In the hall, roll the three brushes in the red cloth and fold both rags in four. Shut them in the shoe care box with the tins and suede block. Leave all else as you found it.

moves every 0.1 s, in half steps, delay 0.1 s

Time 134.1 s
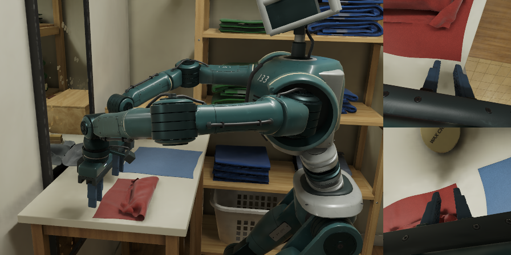C517 R444628537492600499519502598025e497557591 L438628485492600503485502401025e492553431

R498504502504482501500 L498506500496492501500
L498502500498496500500
R500500500502498500500 L500500500
hold
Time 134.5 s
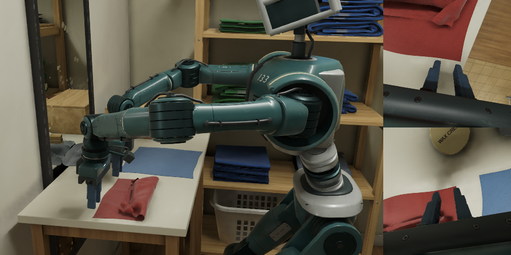C517 R443628537492600501511500599025e497557590 L438628485492600501489500401025e492553433

hold
R500504498 L500504498
R500510498500500502503 L502510498
R499516496 L501516496
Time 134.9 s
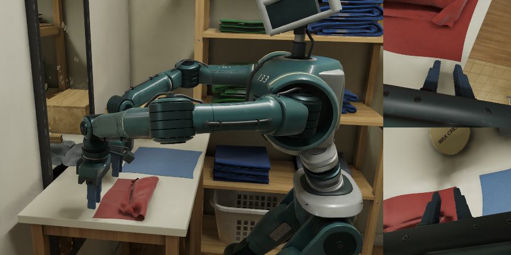C517 R443629537492600501511500599028e497558589 L438629485492600501488500401025e492553433

R499520494 L503520495
R499518494498500500500 L501518496
R500514498 L502514498
L500506500500498502500
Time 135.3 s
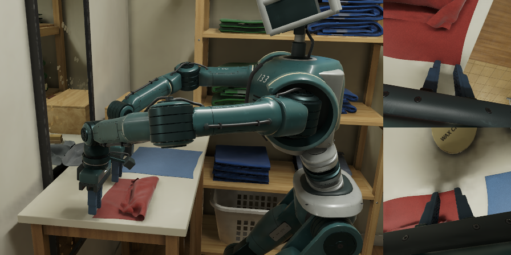C517 R443633536491600501511500599028e497560589 L438633484492600501488500401025e492555432

R500502500
L500500500500500500500
hold
hold
hold
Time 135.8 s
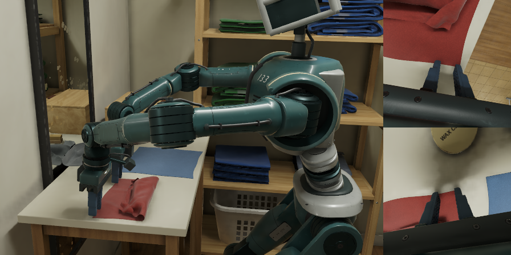C517 R443633536491600501511500599028e497560588 L438633484491600501489500401025e492555432

R500504500 L500504500
R498508500 L500508500
R498510500 L500510500
R500508500 L500508500
R500508500500500500497 L500508500
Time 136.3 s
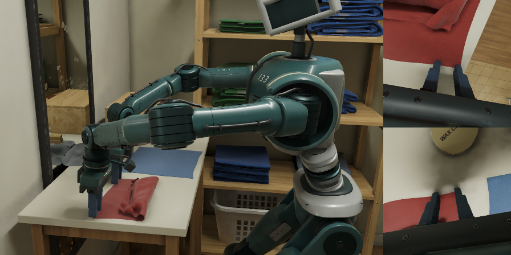C517 R443634536491600501511500599028e497561588 L438634484491600501489500401025e492556432

R500508500
hold
hold
hold
R500508500502500500497 L500506500502500500497
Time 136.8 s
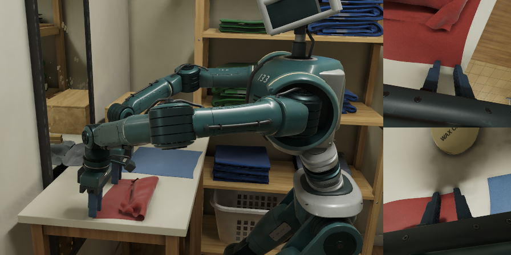C517 R443634536491600500511501599025e497561588 L438634484491600501489500401025e492556432

L500506502
R500508498502500500496 L499506504500500500490
R501508496
R502506498500500500496 L501508504
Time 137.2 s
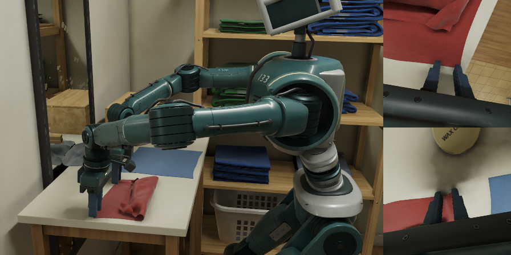C517 R443634535491600501511500599018e497561587 L438634485491600501489500401016e492556433

R501508496 L501506504
R499508496500500498496 L501506506502500500494
L501506506
R499508496502500500497 L501508504500500500497
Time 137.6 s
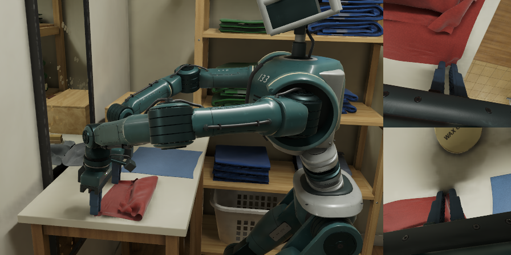C517 R443634534491600500511501599010e497561587 L438634485491600501489500401009e491556433

R501508494 L501508506
R501506496500500500497 L501506504
R499508496 L501506506
R499508496 L501506506502500498495
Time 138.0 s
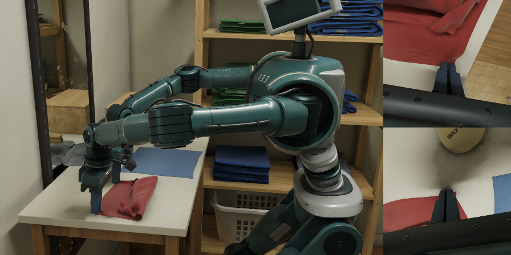C517 R443634534491600500511501599002e497561586 L438634486491600501489500401003e491556434

R501508496 L501506506
R501508496
L500508502500500500500
hold
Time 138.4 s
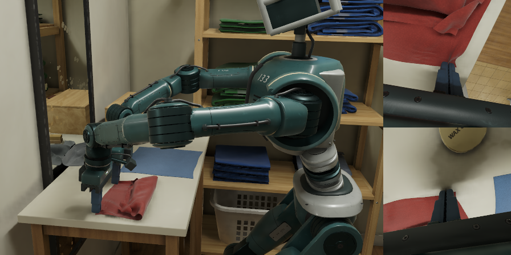C517 R443634533491600501511501599002e497561586 L438634487491600501489500401001e491556434

hold
R502502498498496502500 L500504502503504503500
R502498498495494505500 L502498502507508505500
R502490498492490510500 L504488501512512510500
R502480498489484515500 L504480501515514513500
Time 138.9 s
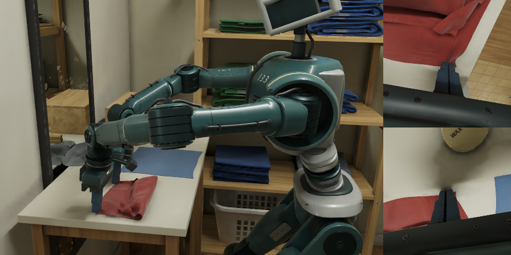C517 R443634533488599498508503600002e497561589 L439634487489599504485503401000e493556431

R503474497487482517500 L504474499517516515500
R506474499485480517500 L506476501517518515500
R508478498485480517500 L508478500517520515500
R508480498485480517500 L510478500519522514500
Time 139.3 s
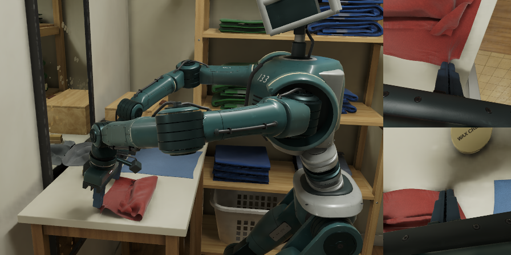C517 R444629532477596487494512599002e499558600 L440629487480596518472512405000e498555421

R507480496485478517500 L510480500519522514500
R509480496485478515500 L510480500517522515500
R509480496487478515500 L512478499515522513500
R512482498489478517500 L514480499515522513500
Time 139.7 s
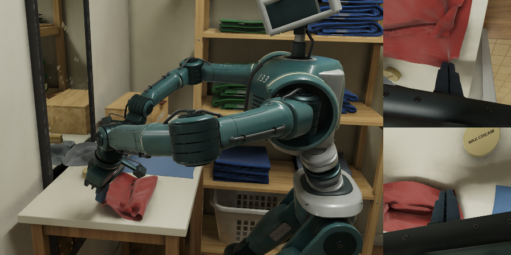C517 R446624532468591472477521595002e502558609 L442624487474590534456520413000e505557413

R514482497491476516500 L514482499513522514500
R514482497491476516500e517496531 L514482499512524516500
R514482497491476516500 L516480499512524516500
R514482499494476518500 L516482499511524514500
